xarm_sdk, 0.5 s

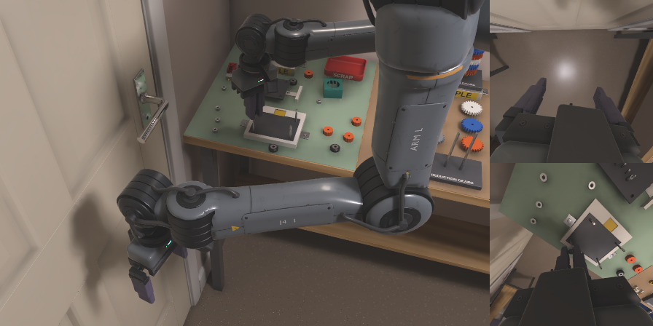R 389 -83 76, 0 0 -100, -49 -87 0, 11. L 330 380 70, 0 0 -100, 0 -100 0, 94. Base. Camera -23 729 852, 33 -61 -72, -88 -47 0
right.set_servo_cartesian([388.5, -82.6, 76.1, -179.9, 0.0, -29.0])
right.set_gripper_position(103)
left.set_servo_cartesian([330.2, 380.1, 69.6, -180.0, 0.0, 0.0])
left.set_gripper_position(850)
base.move(0.0, 0.0, 0.0)

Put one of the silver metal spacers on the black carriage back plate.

right.set_servo_cartesian([388.4, -82.4, 48.4, -179.9, 0.0, -29.0])
right.set_gripper_position(3)
left.set_servo_cartesian([330.2, 380.0, 69.6, -180.0, 0.0, 0.0])
